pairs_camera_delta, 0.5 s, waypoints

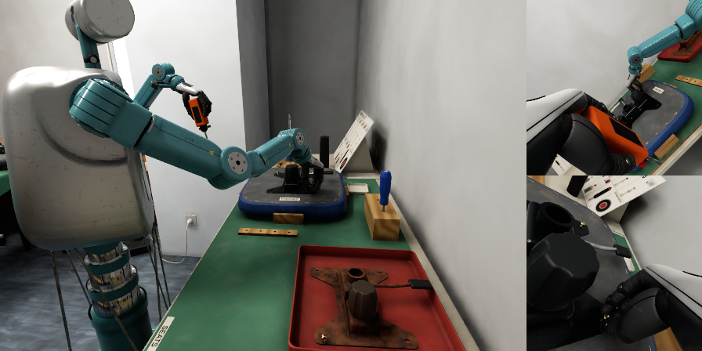R 176 46 1095, 5 95 32, 83 -21 52, 1, tips 15 37 124, 24 56 125, 7 50 125. L -253 -241 1212, 25 93 25, -93 16 33, 36, tips 16 -22 124, 21 -72 126, 4 -73 125. Base. Camera 492, -5 -95 -32

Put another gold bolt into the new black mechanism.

R: position x=+0 y=+0 z=+0 grip=+5 thumb thumb_x=+0 thumb_y=-3 thumb_z=+0 index index_x=+0 index_y=+2 index_z=+0 middle middle_x=+0 middle_y=+3 middle_z=+0 | L: position x=+0 y=-1 z=+0 grip=-15 thumb thumb_x=+3 thumb_y=-30 thumb_z=-9 index index_x=-1 index_y=+23 index_z=-7 middle middle_x=+0 middle_y=+7 middle_z=-2 | base forward=+0 left=+0 turn_left=+0.0
